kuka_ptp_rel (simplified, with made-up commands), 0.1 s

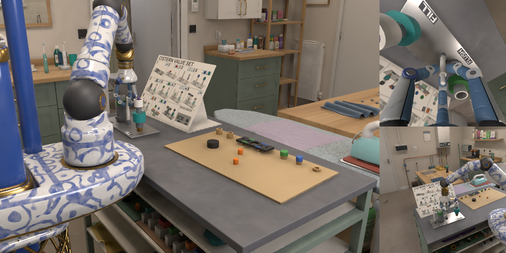R joints -47 39 10 82 -7 58 -49, 382 432 107, 0 1 -100, -29 96 1, 17, tips 0 -16 146, 14 8 146, -15 9 146. Torso joints 585. Base. Camera -250 -947 503, 54 78 -32, 82 -57 0

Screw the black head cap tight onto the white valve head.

PTP_REL {A1 0.02, A2 -0.18, A3 0.06, A4 -0.17, A5 0.01, A6 0.35, A7 0.00}
GRIP(20.3)
